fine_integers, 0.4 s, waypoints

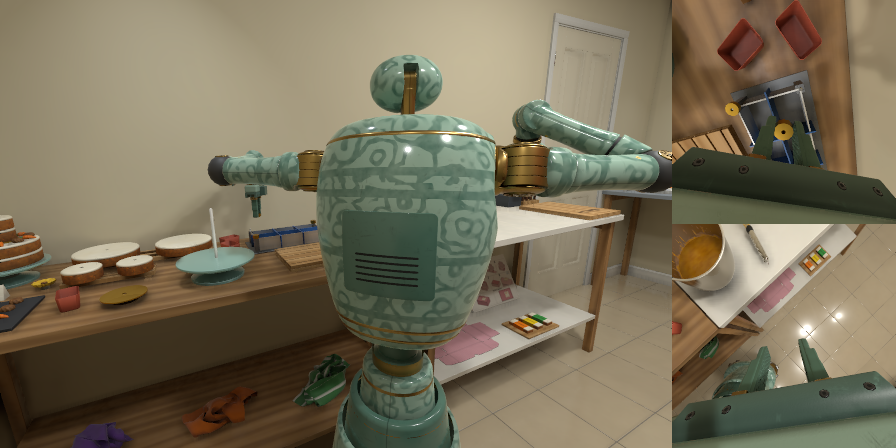R 409 -293 1110, 40 2 -91, 25 -96 9, 40. L 363 641 985, -1 0 -100, 96 28 -2, 23. Base. Camera -697 -114 1222, 91 35 -22, 35 -93 -3
40899,-29308,111001,30073,4097,6386,4043,36331,64091,98528,-18819,-25046,195,2335,0,0,0

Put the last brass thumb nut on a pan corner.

40900,-29342,110983,30076,4093,6377,4043,36820,68698,97055,-11923,-28933,115,0,-3,1,-3
